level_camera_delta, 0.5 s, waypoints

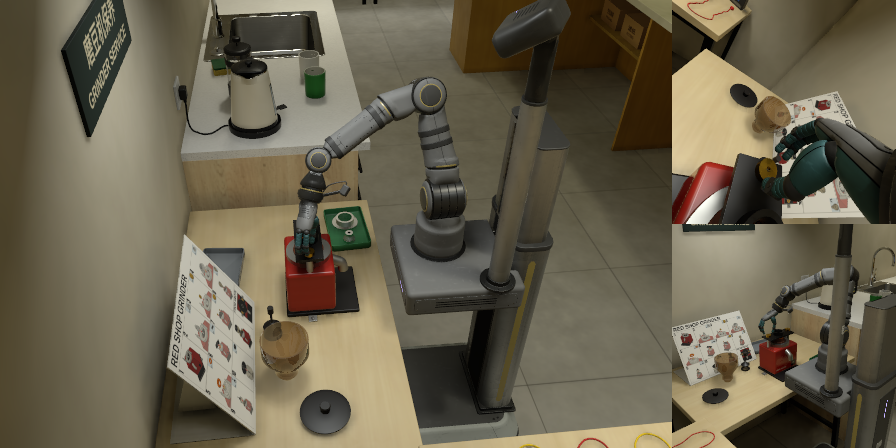R -84 1016 1195, 0 100 0, -38 0 -93, 33, tips 13 16 104, 20 62 106, 5 62 105. Base. Camera 1252, -1 62 78, 100 1 0

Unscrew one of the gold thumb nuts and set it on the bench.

R501504501500601500499t500500500i500500500m500500500 B500500500
